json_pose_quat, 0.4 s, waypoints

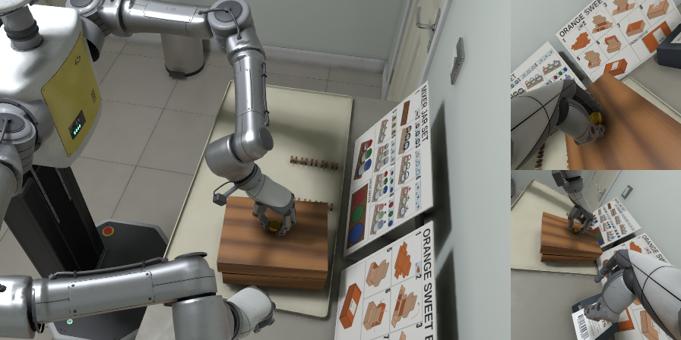R 614 -444 194, -1 0 -100, 57 82 -1, 32, tips 13 17 134, 16 84 135, 7 47 80, -11 44 72. L 631 -163 121, 1 -1 -100, -100 7 -1, 11, tips 16 -36 134, 26 -64 135, 7 -61 135, -11 -47 60. Base. Camera 694 -827 1099, -11 64 -76, 99 16 0
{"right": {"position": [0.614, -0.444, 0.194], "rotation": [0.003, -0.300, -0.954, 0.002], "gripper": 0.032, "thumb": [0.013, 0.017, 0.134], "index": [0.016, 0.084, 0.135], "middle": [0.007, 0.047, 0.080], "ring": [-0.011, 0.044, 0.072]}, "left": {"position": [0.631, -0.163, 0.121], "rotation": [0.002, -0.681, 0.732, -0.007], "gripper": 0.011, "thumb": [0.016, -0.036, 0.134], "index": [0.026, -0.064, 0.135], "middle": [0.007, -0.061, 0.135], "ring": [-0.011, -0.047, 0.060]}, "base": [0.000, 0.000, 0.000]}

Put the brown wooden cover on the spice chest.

{"right": {"position": [0.614, -0.443, 0.194], "gripper": 0.031}, "left": {"position": [0.633, -0.163, 0.116], "rotation": [0.003, -0.682, 0.732, 0.001], "gripper": 0.000, "thumb": [0.013, -0.056, 0.127], "index": [0.024, -0.055, 0.131], "middle": [0.006, -0.052, 0.131], "ring": [-0.011, -0.046, 0.060]}}
